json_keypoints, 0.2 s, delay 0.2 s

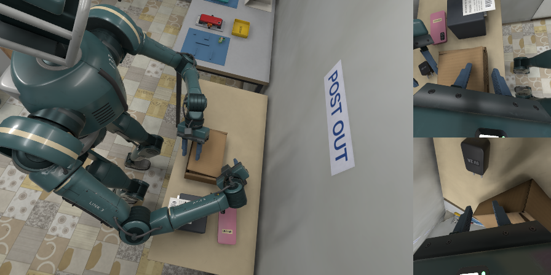R 560 -37 73, -2 70 -71, -61 -57 -55, 46. L 399 -41 98, 12 -59 -80, -94 19 -28, 46. Base. Camera 419 -342 862, 3 45 -89, 97 20 13
{"right": {"points": [562.2, -121.6, 158.1, 579.5, -18.2, 91.1, 539.6, -55.9, 54.9]}, "left": {"points": [384.8, 30.3, 193.3, 367.6, -34.5, 88.5, 429.8, -47.1, 106.8]}, "base": [0.0, 0.0, 0.000]}

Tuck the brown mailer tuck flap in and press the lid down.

{"right": {"points": [571.1, -151.9, 187.3, 589.1, -52.4, 119.1, 563.3, -75.6, 92.5]}, "left": {"points": [386.0, 31.4, 174.5, 360.6, -33.4, 71.3, 423.7, -45.8, 84.5]}, "base": [-0.2, -0.1, 0.000]}
